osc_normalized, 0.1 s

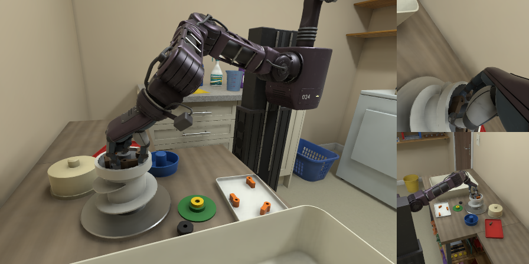R 254 -686 942, -29 4 -96, -15 -99 0, 20, tips 13 16 105, 13 59 106, 5 37 62, -8 34 55, -18 33 50. Base. Camera 645 -721 1139, -85 41 -34, 42 91 4

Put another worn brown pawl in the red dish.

[0.000, 0.000, 0.000, 0.000, 0.000, 0.000, 0.93, 0.006, 0.016, 0.000, 0.002, -0.007, -0.001, 0.000, 0.000, 0.000, 0.000, 0.000, 0.000, 0.006, 0.000, 0.000, 0.000, 0.000, 0.000]
